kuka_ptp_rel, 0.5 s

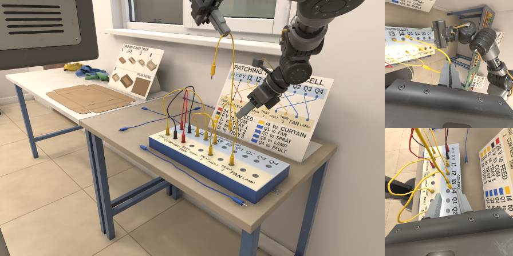R joints 83 28 -116 68 -35 38 42, 594 -163 917, -11 63 -77, 99 17 0, 36. L joints 90 12 -81 87 -54 11 -21, 549 -106 1158, -1 -72 -70, -18 -68 71, 2. Torso joints 830. Base. Camera -83 -600 1208, 66 64 -40, 70 -71 1

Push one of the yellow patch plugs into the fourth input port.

R: PTP_REL {A1 -3.55, A2 -1.69, A3 1.21, A4 -1.52, A5 2.82, A6 -2.48, A7 -0.94}
L: GRIP(0.3)
